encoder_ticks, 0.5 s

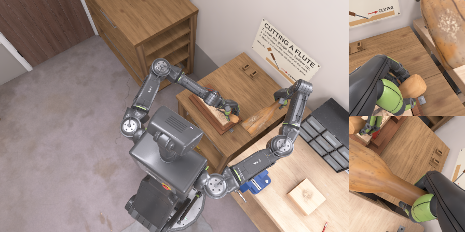R joints 97 28 -86 41 99 -88 -55, 624 -283 1077, -9 -37 -92, 35 85 -38, 0, tips 14 46 120, 21 43 123, 4 45 124, -12 47 122, -27 47 108. L joints 99 17 -113 100 60 -35 96, 475 -103 986, -18 -42 -89, -95 32 4, 32, tips 11 -20 124, 21 -67 126, 6 -67 125, -12 -65 121, -27 -62 109. Torso joints 463. Base. Camera -173 -203 2278, 33 26 -91, 59 -81 -2
3146,2366,1070,2516,3171,1047,1420,0,14,46,120,21,43,123,4,45,124,-12,47,122,-27,47,108,3180,2239,759,3190,2726,1654,3136,32,11,-20,124,21,-67,126,6,-67,125,-12,-65,121,-27,-62,109,463,0,0,2048

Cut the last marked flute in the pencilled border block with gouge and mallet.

3138,2359,1075,2517,3171,1057,1445,0,28,82,96,17,13,101,5,34,117,-12,47,122,-27,46,109,3180,2239,760,3192,2725,1653,3137,17,17,-60,110,20,-43,118,5,-56,120,-12,-60,120,-27,-63,109,464,0,0,2048
